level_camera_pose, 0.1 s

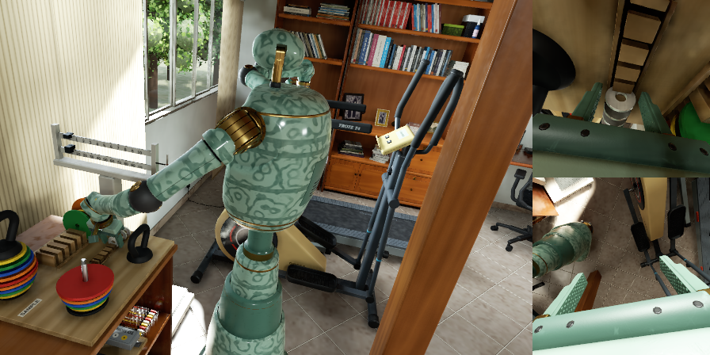R 214 388 1714, 0 100 0, 37 0 93, 110. L -478 811 1068, 7 94 33, -97 0 22, 56. Base. Camera 853, 5 41 91, 99 -12 0
R553597679500600500537500593110 L381703517507594533403500522056 B500500500

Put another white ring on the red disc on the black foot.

L380703517507594533403500522020
